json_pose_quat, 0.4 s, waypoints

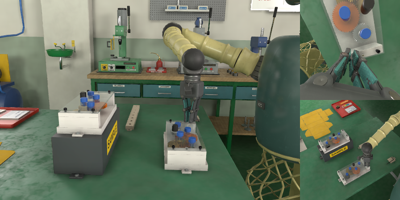R 507 32 943, -1 0 -100, 75 -66 -1, 8. Base. Camera 761 1029 1271, -9 -97 -25, -100 8 2
{"arm": {"position": [0.507, 0.032, 0.943], "rotation": [0.003, -0.911, -0.412, 0.004], "gripper": 0.008}, "base": [0.000, 0.000, 0.000]}

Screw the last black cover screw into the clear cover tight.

{"arm": {"position": [0.509, 0.030, 0.943], "rotation": [-0.001, -0.972, -0.234, 0.001], "gripper": 0.000}}
